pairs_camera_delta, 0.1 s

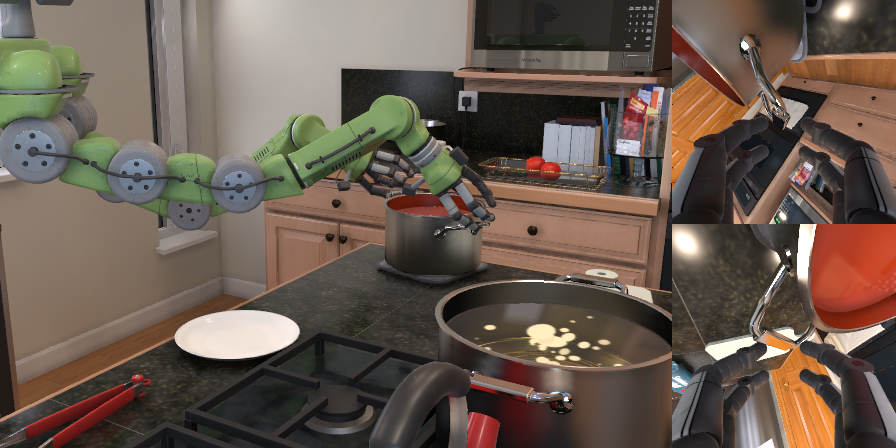R 278 -20 1422, 68 69 24, 22 -51 83, 36, tips 18 -26 147, 18 26 147, -18 26 146, -18 -26 147. L 149 -90 1713, 87 46 17, -36 37 86, 36, tips 19 26 147, 18 -26 146, -18 -26 147, -18 26 147. Camera 484, 0 -97 -25

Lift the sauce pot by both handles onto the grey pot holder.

R: position x=-15 y=-29 z=-13 rotation rx=+0.0 ry=+0.0 rz=+0.1 grip=-1 thumb thumb_x=+0 thumb_y=+0 thumb_z=+0 index index_x=+0 index_y=+1 index_z=+0 middle middle_x=+0 middle_y=+1 middle_z=+0 ring ring_x=+0 ring_y=+0 ring_z=+0 | L: position x=-25 y=-26 z=+0 rotation rx=+0.0 ry=+0.0 rz=+0.1 grip=+1 thumb thumb_x=+0 thumb_y=+0 thumb_z=+0 index index_x=+0 index_y=+0 index_z=+0 middle middle_x=+0 middle_y=+0 middle_z=+0 ring ring_x=+0 ring_y=+0 ring_z=+0
